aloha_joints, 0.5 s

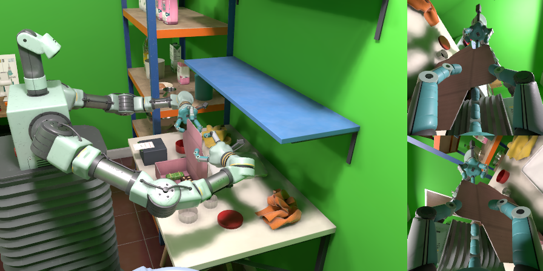R joints 60 41 -49 63 -67 101 -108, 563 -178 227, -9 99 -11, -11 -12 -99, 58, tips 0 -37 146, 32 18 147, -32 18 146. L joints 66 20 -53 54 -72 98 -105, 578 4 225, -25 -96 -11, 9 -14 99, 58, tips 0 37 147, 32 -19 146, -32 -18 146. Torso joints 365. Base. Camera 65 -1230 846, 38 81 -44, 91 -41 1
[1.146, 0.357, -0.933, 0.939, -1.257, 1.708, -1.841, 0.41, 0.000, 0.037, 0.147, 0.032, -0.019, 0.146, -0.032, -0.018, 0.146, 1.048, 0.722, -0.861, 1.092, -1.171, 1.767, -1.885, 0.40, 0.000, -0.037, 0.146, 0.032, 0.018, 0.147, -0.032, 0.018, 0.146, 0.365, 0.000, 0.000, 0.000]

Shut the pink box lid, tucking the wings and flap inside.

[1.146, 0.376, -0.926, 1.075, -1.325, 1.642, -2.146, 0.37, 0.000, 0.033, 0.146, 0.028, -0.017, 0.145, -0.028, -0.016, 0.145, 1.041, 0.732, -0.831, 1.217, -1.241, 1.705, -2.191, 0.36, 0.000, -0.034, 0.146, 0.027, 0.015, 0.146, -0.027, 0.015, 0.146, 0.365, 0.000, 0.000, 0.000]
